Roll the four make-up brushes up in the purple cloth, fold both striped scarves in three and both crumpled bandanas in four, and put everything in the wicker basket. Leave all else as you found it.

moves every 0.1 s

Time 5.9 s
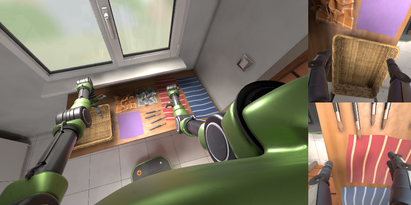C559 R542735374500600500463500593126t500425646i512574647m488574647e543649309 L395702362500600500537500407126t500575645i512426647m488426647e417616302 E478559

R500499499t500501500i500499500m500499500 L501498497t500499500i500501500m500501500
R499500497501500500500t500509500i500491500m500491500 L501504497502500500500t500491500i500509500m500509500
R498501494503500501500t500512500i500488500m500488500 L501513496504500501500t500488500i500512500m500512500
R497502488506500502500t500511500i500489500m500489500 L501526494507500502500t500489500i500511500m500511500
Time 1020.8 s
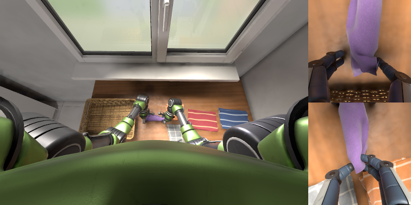C569 R521748312477597504517500599000t500493644i512508646m488507645e555656251 L483752318511599502482504402074t500546646i512455647m488455647e449656264 E500569

L505501499
R500499499500500502500
L502500499t500500499
hold
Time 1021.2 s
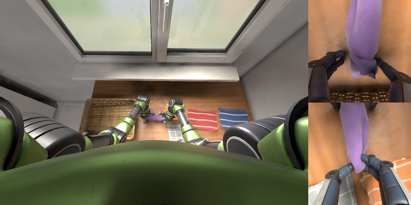C569 R521748312474597504517500599000t500493644i512508646m488507645e555656251 L484752318512599502482504402074t500546645i512455647m488455647e450656264 E500569

hold
hold
Lt500500501
hold
Lt500496501i500503500m500503500
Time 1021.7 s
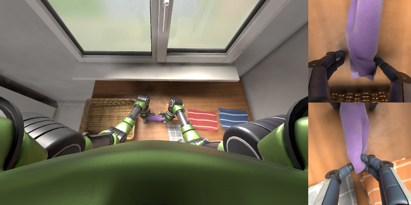C569 R521748312474597504517500599000t500493644i512508646m488507645e555656251 L485752318512599502482504402074t500546645i512455647m488455647e450656264 E500569

Lt500495500i500505500m500505500
hold
L500500499t500495500i500505500m500505500
Lt500495500i500505500m500505500
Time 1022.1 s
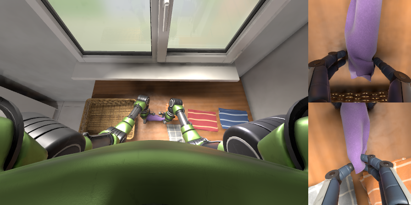C569 R521748312474597504517500599000t500493644i512508646m488507645e555656251 L485752318512599502482504402065t500542646i512460647m488460647e450656264 E500569

Lt500495500i500505500m500505500
Lt500495500i500505500m500505500
Lt500495500i500505500m500505500
Lt500495500i500505500m500505500
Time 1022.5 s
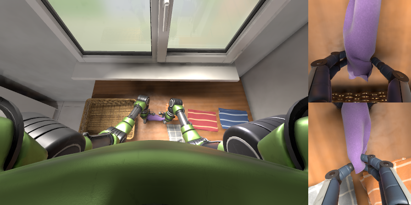C569 R521748312474597504517500599000t500493644i512508646m488507645e555656251 L485752318512599502482504402054t500537646i512466647m488465647e450656264 E500569

Lt500495500i500505500m500505500
Lt500495500i500505500m500506500
Lt500495500i500506500m500506500
Lt500494500i500506500m500506500
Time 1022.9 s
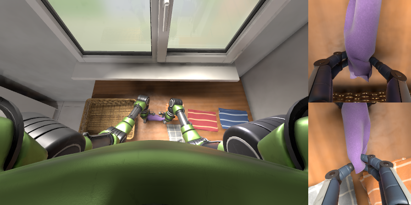C569 R521748312474597504517500599000t500493644i512508646m488507645e555656251 L485752318512599502482504402046t500533646i512470647m488470647e450656264 E500569

Li500501500m500501500
Lt500499499i500502499m500502499
Lt500495499i500505499m500505499
Lt500492498i500508498m500508498
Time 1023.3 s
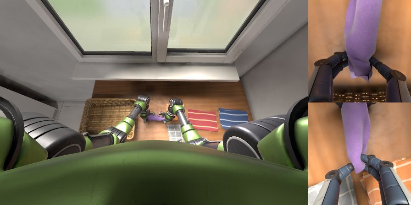C569 R521748312474597504517500599000t500493644i512508646m488507645e555656251 L485752318512599502482504402043t500532646i512472647m488471647e450656264 E500569

Lt500489498i500509498m500510498
Lt500491498
L500500498t500493498i500507499m500506499
Lt500494499i500506499m500506499
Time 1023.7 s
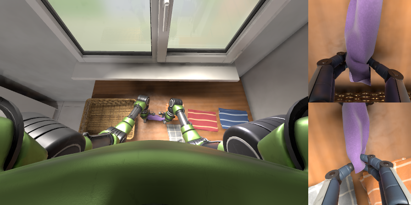C569 R521748312474597504517500599000t500493644i512508646m488507645e555656251 L485752317512599502482504402028t500523644i512478646m488479646e450656264 E500569

L500500497i500506499
hold
L499499497t500494499i500506499m500506499
hold
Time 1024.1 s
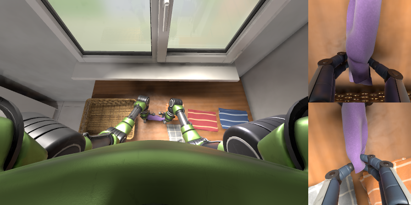C569 R521748312474597504517500599000t500493644i512508646m488507645e555656251 L485752317512599502482504402027t500523644i512479646m488479646e449656264 E500569

hold
L500500499t500493498i500507498
Lm500506498
Lm500506498
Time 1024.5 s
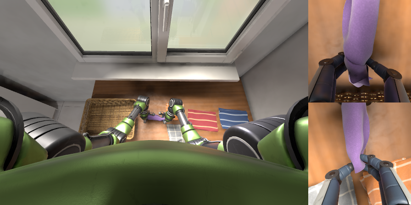C569 R521748312474597504517500599000t500493644i512508646m488507645e555656251 L484752317512599502482504402022t500520644i512481646m488482646e449656263 E500569

Lt500496499i500505499m500504499
hold
Lm500503500
Rt500502500i500497499m500499500
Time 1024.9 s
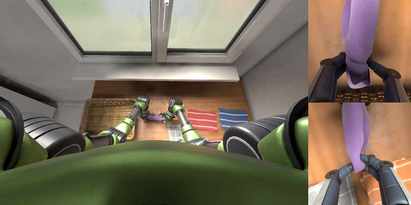C569 R521748312474597504517500599000t500493644i512508646m488507645e555656251 L484752317512599502482504402016t500517643i512484645m488486645e449656263 E500569

Rt500501500i500498499 Lt500496500i500504500m500503500
hold
Rt500502499i500497499 Lt500496499i500505499m500503499
Lt500495499i500506499m500504499
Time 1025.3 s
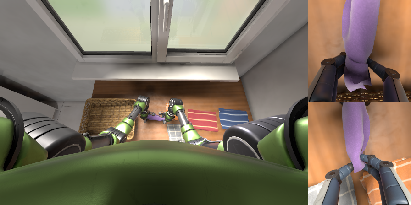C569 R521748312474597504517500599000t500493644i512508646m488508646e555656251 L484752317512599502482504402015t500517644i512484646m488486646e449656263 E500569

Rt500503499
Rm500498499
Lt500494498i500506498m500505499
Ri500496499
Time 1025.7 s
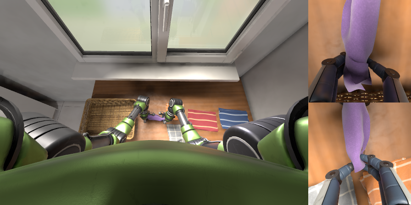C569 R521748312474597504517500599000t500493644i512508646m488508646e555656251 L484752317512599502483504402015t500517644i512485646m488486646e449656263 E500569

Li500507498
hold
Rt500504498m500497499
Ri500496498
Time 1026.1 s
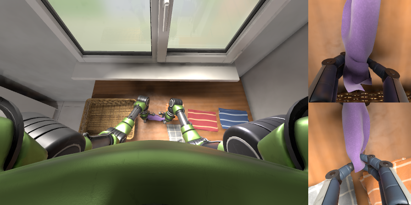C569 R521748312474597504517500599000t500493644i512508646m488507645e555656251 L484752317512599502483504402014t500517644i512485646m488487646e449656263 E500569

hold
Ri500495498
hold
hold
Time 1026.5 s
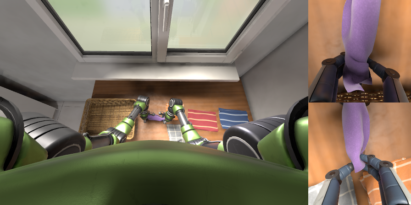C569 R521748312474597504517500599000t500493644i512508646m488507645e555656251 L484752317512599502483504402014t500517644i512485646m488487646e449656263 E500569

Rt500505498
Rm500497499
hold
hold
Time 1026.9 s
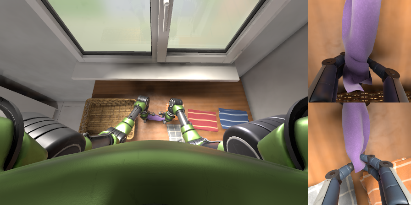C569 R521748312474597504517500599000t500493644i512508646m488507645e555656251 L484752317512599502483504402014t500517644i512485646m488487646e449656263 E500569

hold
Ri500494498m500496499
Rt500506498
hold
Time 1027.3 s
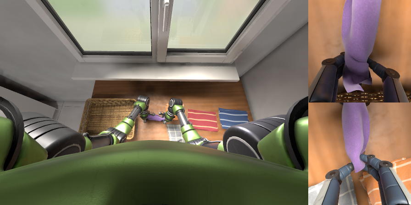C569 R521748312474597504517500599000t500493644i512508646m488507646e555656251 L484752317512599502483504402014t500517644i512485646m488487646e449656263 E500569

Rm500496498
hold
hold
hold
hold
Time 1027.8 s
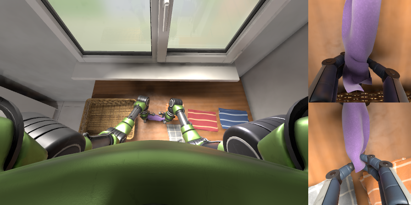C569 R521748312474597504517500599000t500494644i512508646m488507646e555656251 L484752317512599502483504402014t500517644i512485646m488487646e449656263 E500569

hold
hold
hold
hold
